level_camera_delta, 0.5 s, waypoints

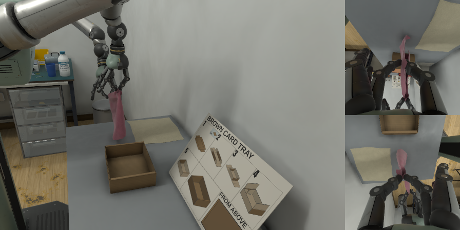R -209 381 990, -1 100 0, -93 -1 -38, 1, tips 0 -9 146, 23 83 143, 0 9 149, -23 78 145. L -286 478 1118, 24 82 -52, 92 -3 38, 0, tips 0 8 146, 23 -78 145, 0 -7 148, -23 -78 145. Base. Camera 670, 3 45 89, 100 -8 0

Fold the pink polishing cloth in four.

R513507503500500500499t500511495i500505496m500482492r500500500 L511461526525500511501t500491495i500499500m500516493r500500500 B500500500
